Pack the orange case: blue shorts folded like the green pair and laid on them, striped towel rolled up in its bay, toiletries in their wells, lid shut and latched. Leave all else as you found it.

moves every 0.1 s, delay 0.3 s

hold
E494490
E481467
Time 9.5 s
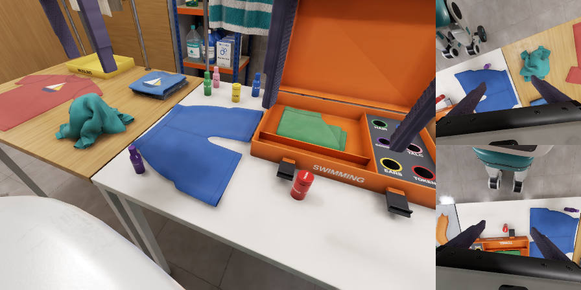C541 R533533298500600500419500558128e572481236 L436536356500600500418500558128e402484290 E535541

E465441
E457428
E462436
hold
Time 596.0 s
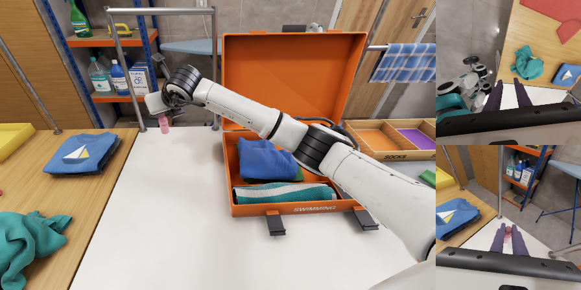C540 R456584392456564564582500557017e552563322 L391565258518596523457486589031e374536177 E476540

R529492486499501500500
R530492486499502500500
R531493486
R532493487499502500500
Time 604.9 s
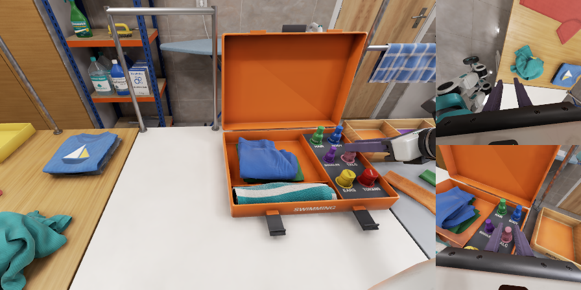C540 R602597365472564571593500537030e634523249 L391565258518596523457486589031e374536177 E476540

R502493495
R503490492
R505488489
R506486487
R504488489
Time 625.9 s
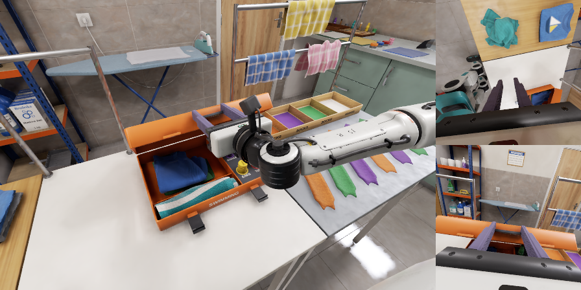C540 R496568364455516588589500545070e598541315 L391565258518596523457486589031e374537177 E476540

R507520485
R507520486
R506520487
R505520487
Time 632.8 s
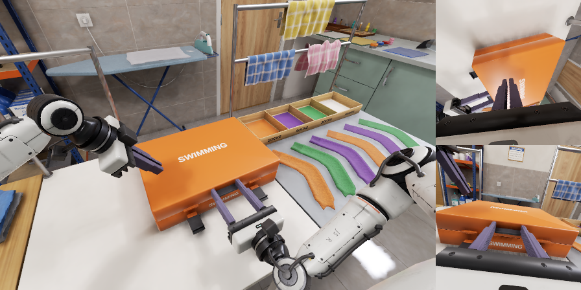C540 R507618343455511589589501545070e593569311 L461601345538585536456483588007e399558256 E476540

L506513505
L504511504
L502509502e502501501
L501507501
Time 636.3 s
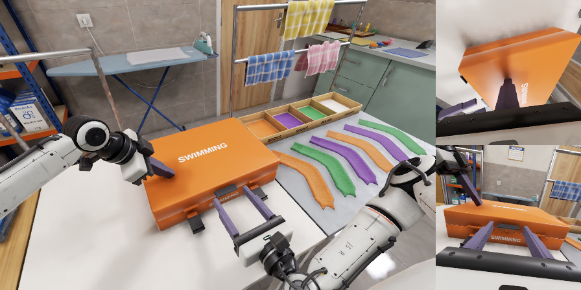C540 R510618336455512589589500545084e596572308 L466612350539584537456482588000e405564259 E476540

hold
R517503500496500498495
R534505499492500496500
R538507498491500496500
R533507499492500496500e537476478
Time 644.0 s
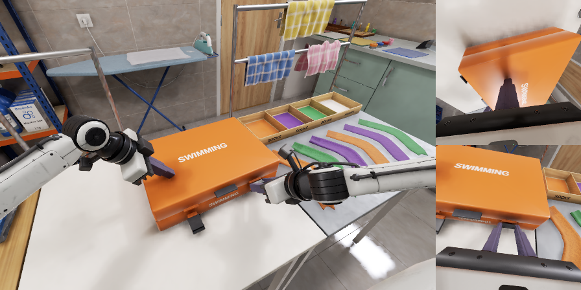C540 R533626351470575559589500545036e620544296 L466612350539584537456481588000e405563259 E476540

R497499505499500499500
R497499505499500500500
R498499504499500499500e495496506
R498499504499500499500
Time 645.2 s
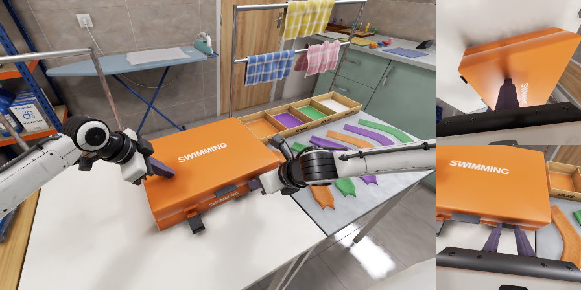C540 R532625353473581552589500545036e617542300 L466612350539584537456481588000e405563259 E476540

hold
R499499502502500501512
hold
R501501500
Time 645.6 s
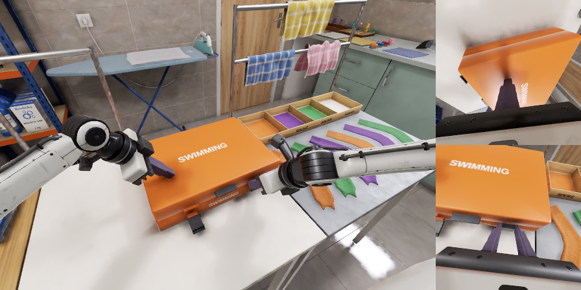C540 R532625353473581553589500545036e617542300 L466612350539584537456482588000e405563259 E476540

R501501499501501500500
R502501498502501501500
R502499496502500501500
R504499494502500501500
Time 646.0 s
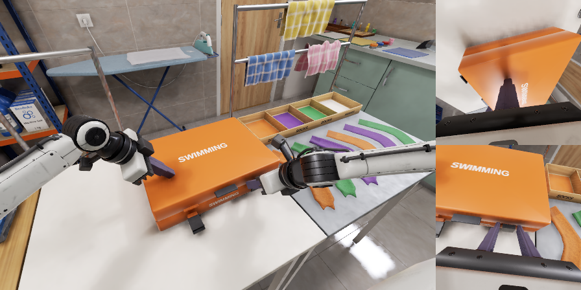C540 R532625353473580554589500545048e617542299 L466612350539584537456482588000e405563259 E476540

R505499492502500501500
R505499491502500501500
R503499494
hold
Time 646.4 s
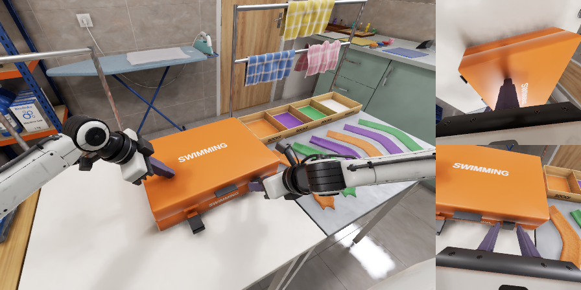C540 R534625351472577557589500545048e619542297 L466612350539584537456482588000e405563259 E476540

hold
R499503501500500500496
R499505501501499501500
R500505500
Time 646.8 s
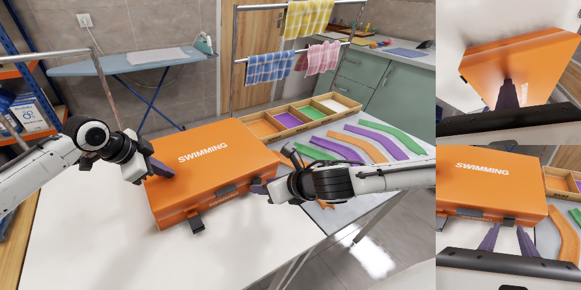C540 R535624349471576558589500545048e621542295 L466612350539584537456482588000e405563259 E476540

R501504501501500500496
R500503501502501501496
R499502501502500501496
R499502501500500500496
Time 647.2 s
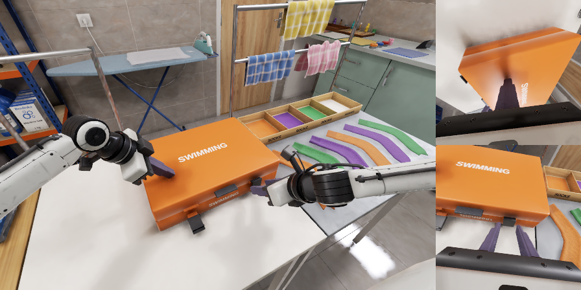C540 R534626349470575559589500545042e621543295 L466612350539584537456482588000e405563259 E476540

R499501502500500500496
R499500503500500500496
R499501503500500500496
R499501503500500500496
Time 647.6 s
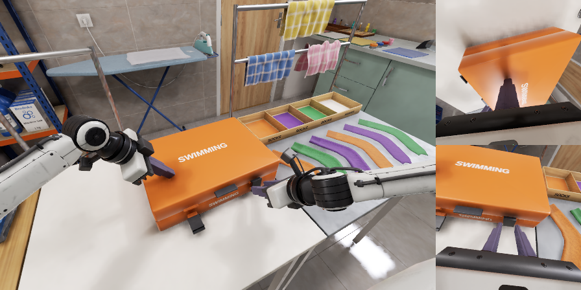C540 R534627349470574560589500545034e621543295 L466612350539584537456482588000e405563259 E476540

R499501503500500500496
R498500504500500500496
R498500504500500500496
R497499506500500500496
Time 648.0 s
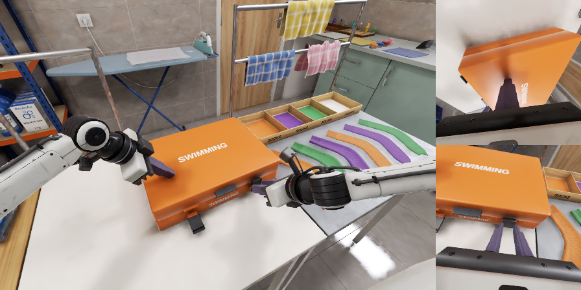C540 R534627350470574560589500545026e620544296 L466612350539584537456482588000e405563259 E476540

R497499507501500500496
R497498508501500500496
R497498508501500501496
R497498508502500501496
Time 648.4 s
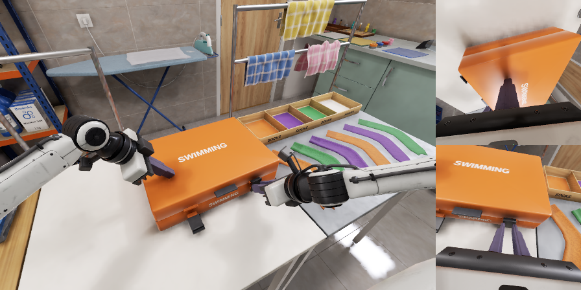C540 R533627350470575559589500545018e619544297 L466612350539584537456481588000e405563260 E476540

R497499508502500500496
R497498507502500500497
R497498508502500501497
hold
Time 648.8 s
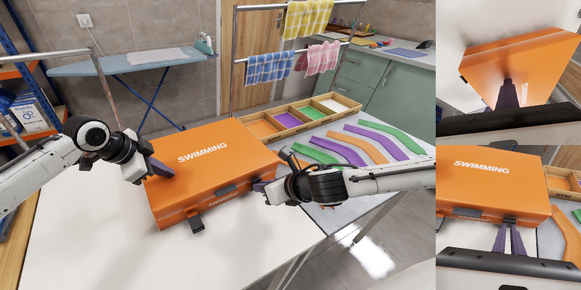C540 R533627351470575559589500545012e619544297 L466612350539584537456481588000e405564260 E476540

R497498508502500501497
R497498507
R498498506502500500507
R501498501
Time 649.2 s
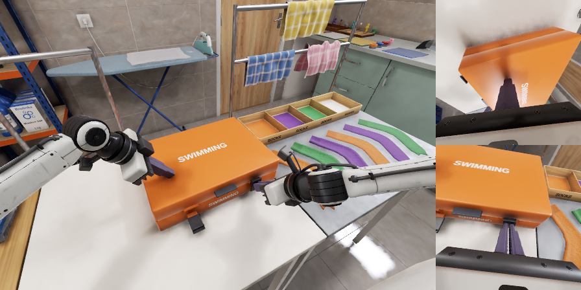C540 R533627351470575559589500545000e619544297 L466612350539584537456481588000e405564260 E476540

R503498495501500501509
R505500490
R504499489501500500515
R497500490501500500500
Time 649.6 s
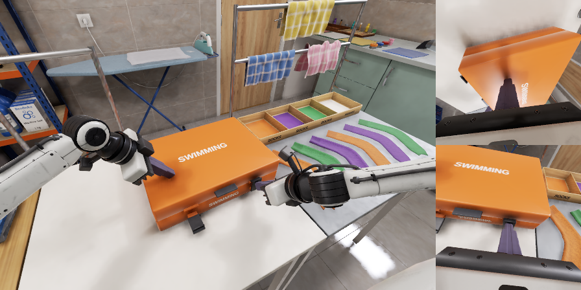C540 R534626350470574560589500545000e620544296 L466612350539584537456482588000e405563259 E476540

R488501489501500501508
R477501486502500501500
R469502483502500501507
R466502482502500501500
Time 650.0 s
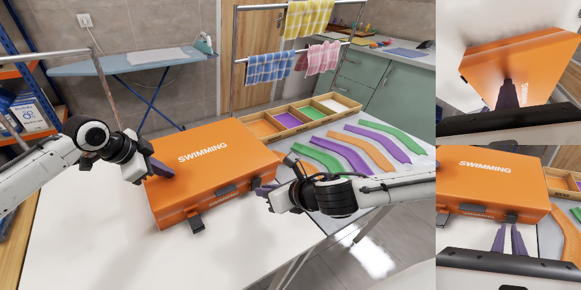C540 R534626345470573561589500545023e621544294 L466612350539584537456482588000e405563259 E476540

R467501482502500501505e466513530
R470501483502500501500e467513526
R472500484502500501506
R473500484502500501500
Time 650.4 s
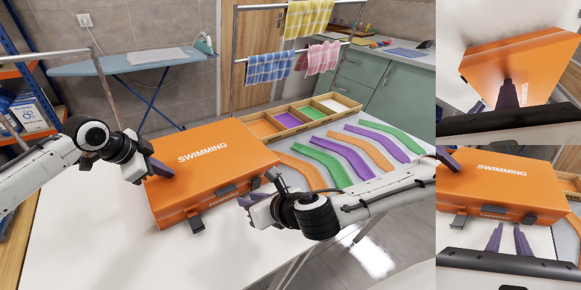C540 R520627337468571563589500545035e612549304 L466612350539584537456482588000e405563259 E476540

R473500485502500501505
R475501485502500501500
R476501486503500502506
R479501487503500502500
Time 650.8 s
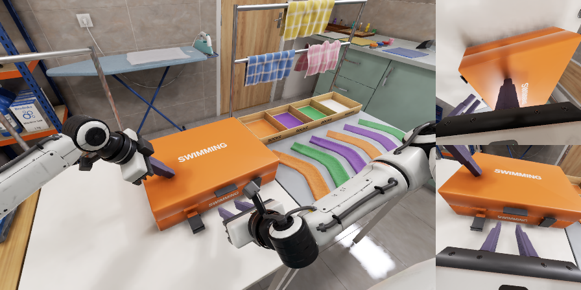C540 R508626330467568566589499545046e597556314 L466612350539584537456482588000e405563259 E476540

R481501488502500501500
R483501489502500501500
R486501490
R488502492501500501500
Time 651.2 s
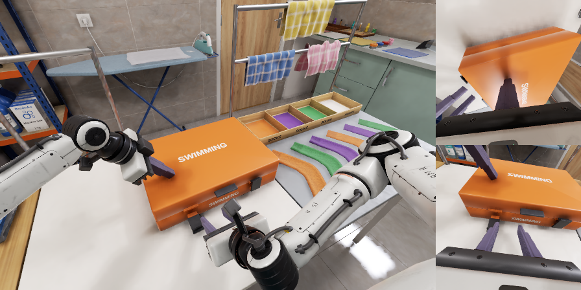C540 R498627324466565568589500545052e583564318 L466612350539584537456482588000e405563259 E476540

R489503492501500501503
R491504492
R493503494501500500500
R496502497
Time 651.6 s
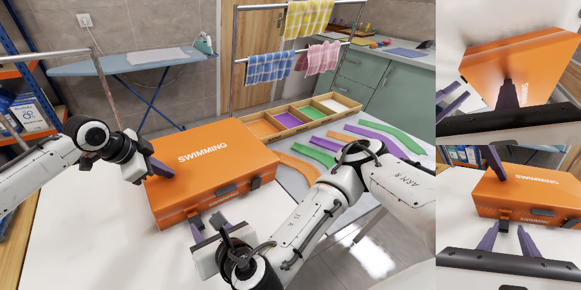C540 R491627320465562570590500545052e573570319 L466612350539584537456482588000e405563259 E476540

hold
hold
hold
hold
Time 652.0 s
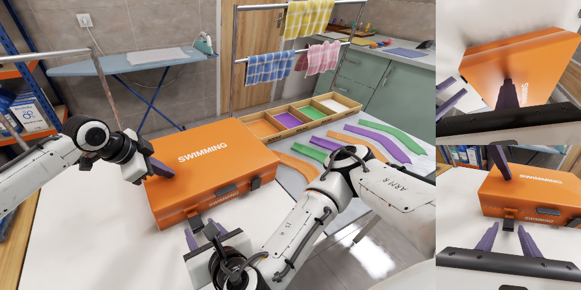C540 R489628317465562571590500545055e568573318 L466612350539584537456482588000e405563259 E476540

R499507503500500500497e499499501
R498513505500500500496
R498513505
R498512504
R498510503500499500497
R499508503
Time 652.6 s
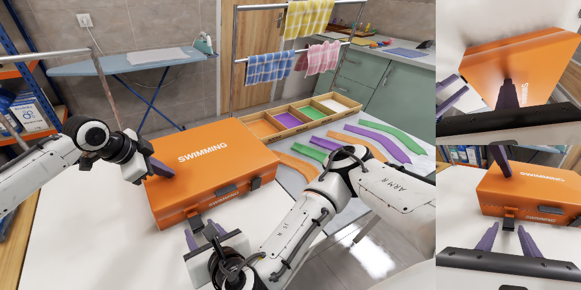C540 R488632318465561571590500545055e568573318 L466612350539584537456482588000e405563259 E476540

R500506503
hold
R500502501
R499501501500500500496
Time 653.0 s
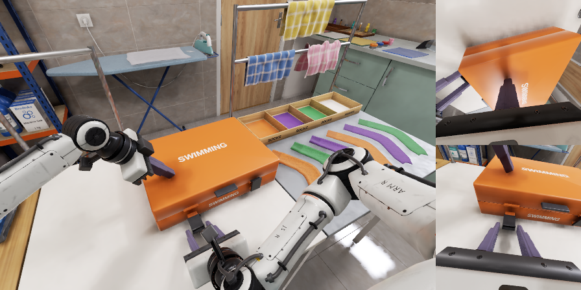C540 R488636320465561571589499545048e568574317 L466612350539584537456482588000e405563259 E476540

hold
R500500500
R500500500500500500496
hold
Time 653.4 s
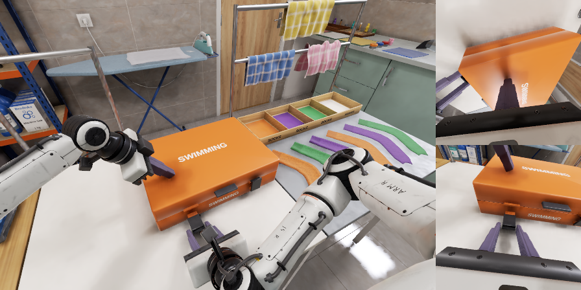C540 R488636320464561571589499545044e568574317 L466612350539584537456482588000e405563259 E476540

R500501500500500500496
hold
R500501500500500500495
hold
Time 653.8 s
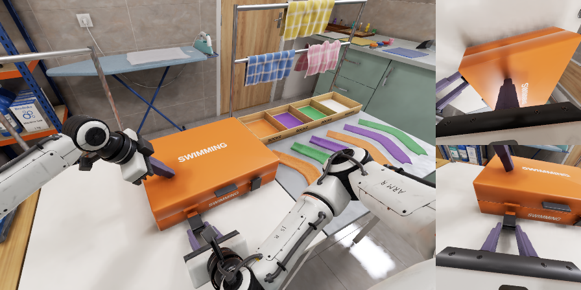C540 R488636320465561571589499545036e568574317 L466612350539584537456482588000e405563259 E476540

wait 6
R499499500499500500500
R499498500498500500500
R499496500
R499495501499500500500
R499493501499500500500
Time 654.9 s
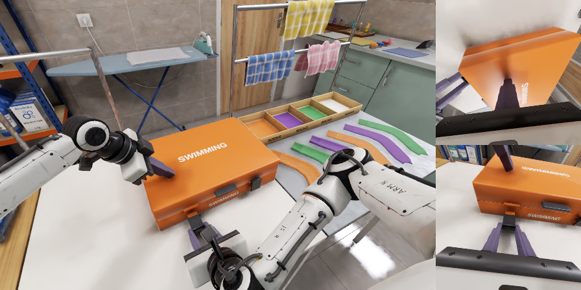C540 R488636320465561571589499545036e568574317 L466612350539584537456482588000e405563259 E476540

R499491502498500500500
R498491503498501500500
R498491503499501500500
R497491504499501500500
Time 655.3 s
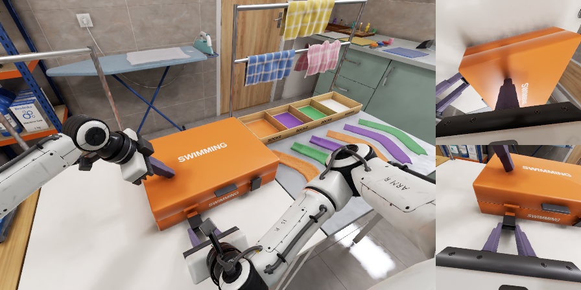C540 R488635320465565568589500546036e569572318 L466612350539584537456482588000e405563259 E476540

R497492505498501500500
R497492505498501500500
R497493506498500500500
R496493506498501500500
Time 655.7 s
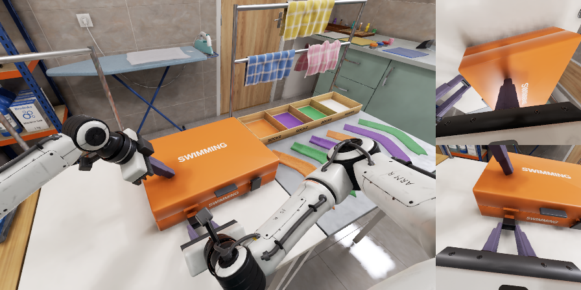C540 R487631321467569565589499545036e569570319 L466612350539584537456482588000e405563259 E476540

R496494507498501500500
R496495507498500500500
R496495507499501500500
R496496508499501500500
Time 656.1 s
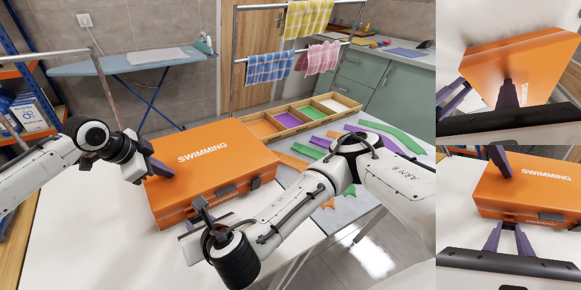C540 R487629322469572562589499545036e569567321 L466612350539584537456482588000e405563259 E476540

R496497508498500500500
R496498507498501500500
R496498507498501499500
R496499507
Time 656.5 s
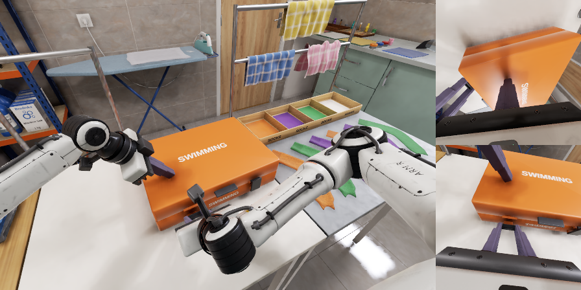C540 R485627325470575559589500546036e569564322 L466612350539584537456481588000e405563259 E476540

R496499507499501500500
R497500506499501500500
R497500506499500500500
R497500505499500500500
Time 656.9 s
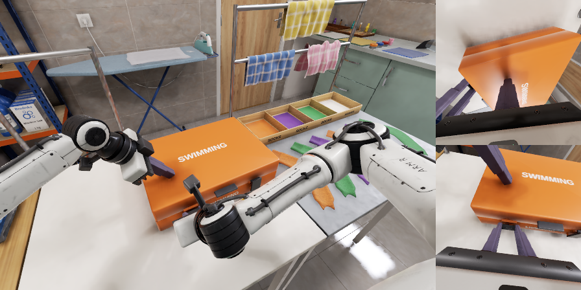C540 R484626326472577557589499545036e569562322 L466612350539584537456481588000e405563259 E476540

R497500505
R497500505500501500500
R497500505
R498500504
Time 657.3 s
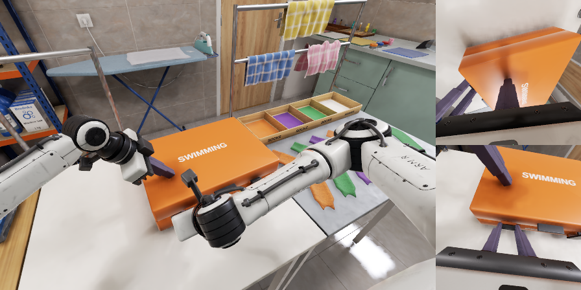C540 R484625328472579555589499546036e569561323 L466612350539584537456481588000e405563259 E476540

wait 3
R499500502501501501510
hold
R499500501501501501512
hold
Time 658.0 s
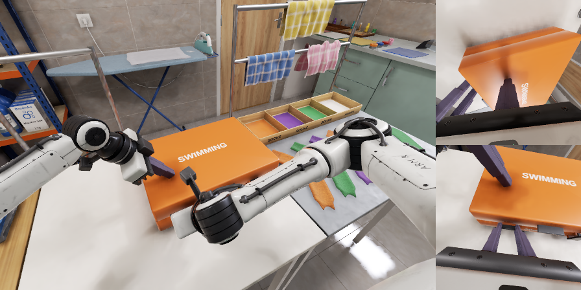C540 R483625328473580554589499546036e569560323 L466612350539584537456481588000e405563259 E476540

R501502500
R501501499501500500500
R502500498
R502500496501500501500
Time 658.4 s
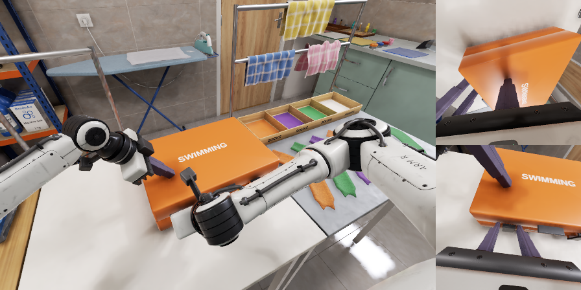C540 R483625328472579555589500545048e569560323 L466612350539584537456482588000e405563259 E476540

R503500494502500501500
R505499492
R505499491501500501500
R503500494
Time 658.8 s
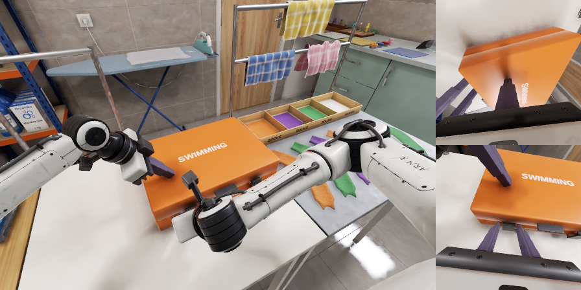C540 R484625327472577557589500545048e569561323 L466612350539584537456482588000e405563259 E476540

hold
hold
hold
R500502501501500500496
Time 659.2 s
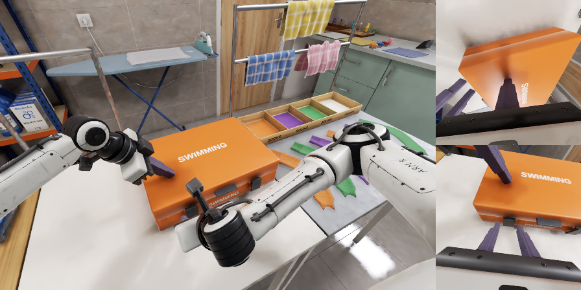C540 R486625324471576558589500545048e570562322 L466612350539584537456482588000e405563259 E476540

R500503501
R500503500501500500500
R500503500501500501496
R500503501501500501500
R500502501501500501496
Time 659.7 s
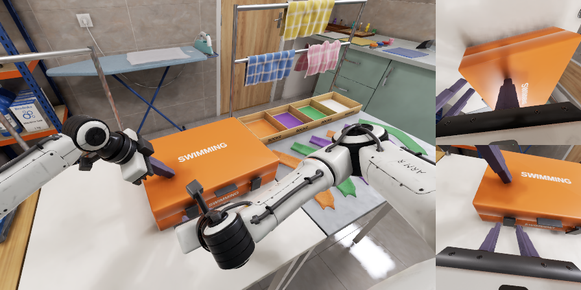C540 R486625324471576559589500545044e569563322 L466612350539584537456482588000e405563259 E476540

R500502501501500500500
R500502501500500500496
R499501502500500500500
R499501503500500500496
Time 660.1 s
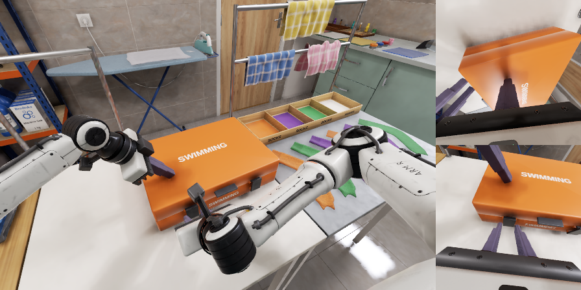C540 R486626324470574560589500545036e569564322 L466612350539584537456482588000e405563259 E476540

R498501504
R498500504500500500496
R498500504
R498500504500500500496
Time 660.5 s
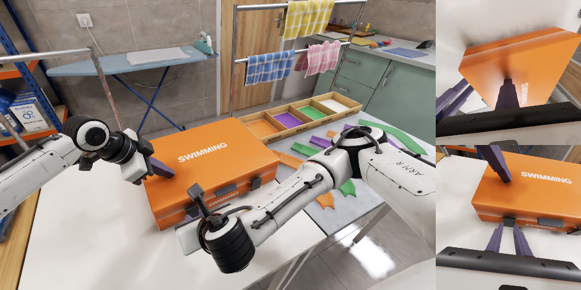C540 R485627325470574560589500545028e569564322 L466612350539584537456482588000e405563259 E476540

R497500506
R497500508501500500496
hold
R497498508501501501496
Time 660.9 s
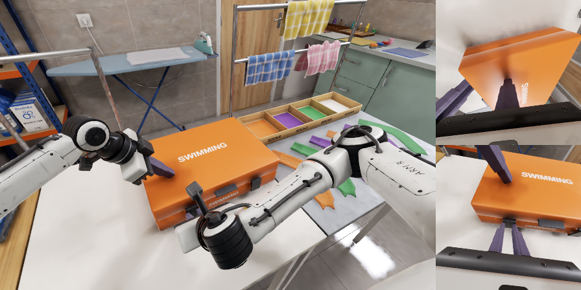C540 R485627326470574560589500545020e569564322 L466612350539584537456481588000e405563259 E476540

hold
R498499508502501501497
hold
R497499508502500501497
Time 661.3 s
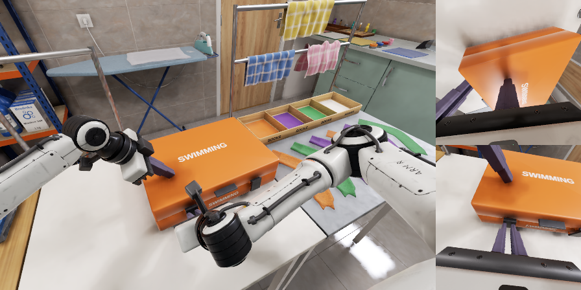C540 R484627326470575559589500545012e569563322 L466612350539584537456481588000e405564260 E476540

hold
hold
R501497502502501501507 L500500499499500500507
R504496495502501501509 L499494499499500500510
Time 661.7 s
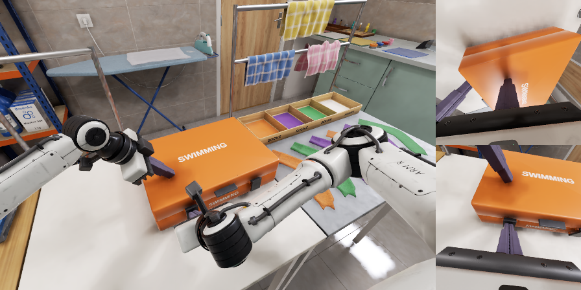C540 R484627326470575559589500546000e569564322 L466612350539584537456481588000e405564260 E476540

R506497490 L498488499
R506494488500500500521 L498484498500500500513
R505490491497500498500 L495485496
R504486494495500497512e499486505 L491485493500500500507
